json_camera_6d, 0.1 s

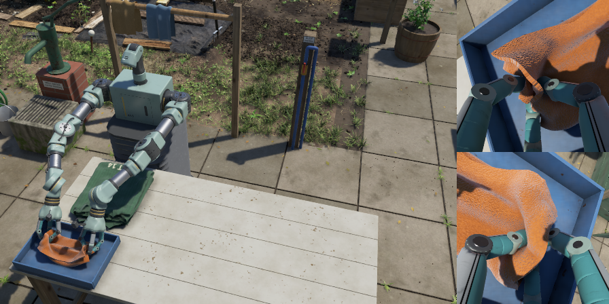R -764 369 1767, -14 99 4, -97 -15 20, 5, tips 0 -11 144, 7 5 145, -10 4 143. L -573 408 1728, -21 98 6, -96 -22 19, 9, tips 0 13 145, 10 -6 145, -11 -6 145. Base. Camera 1523, 1 -73 -68
{"right": {"position": [-0.764, 0.369, 1.767], "rotation": [-0.199, 0.013, -0.980, -0.969, -0.150, 0.195], "gripper": 0.005, "thumb": [0.000, -0.011, 0.144], "index": [0.007, 0.005, 0.145], "middle": [-0.010, 0.004, 0.143]}, "left": {"position": [-0.573, 0.408, 1.728], "rotation": [-0.200, 0.016, -0.980, -0.957, -0.219, 0.192], "gripper": 0.009, "thumb": [0.000, 0.013, 0.145], "index": [0.010, -0.006, 0.145], "middle": [-0.011, -0.006, 0.145]}, "base": [0.000, 0.000, 0.000]}

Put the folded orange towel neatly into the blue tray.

{"right": {"position": [-0.765, 0.373, 1.767], "rotation": [-0.198, -0.005, -0.980, -0.969, -0.148, 0.196], "gripper": 0.030, "thumb": [0.000, 0.015, 0.126], "index": [-0.025, -0.015, 0.112], "middle": [0.021, -0.013, 0.116]}, "left": {"position": [-0.573, 0.412, 1.728], "rotation": [-0.199, -0.002, -0.980, -0.957, -0.217, 0.194], "gripper": 0.032, "thumb": [0.000, -0.017, 0.125], "index": [-0.024, 0.014, 0.112], "middle": [0.024, 0.014, 0.113]}, "base": [0.000, 0.000, 0.000]}
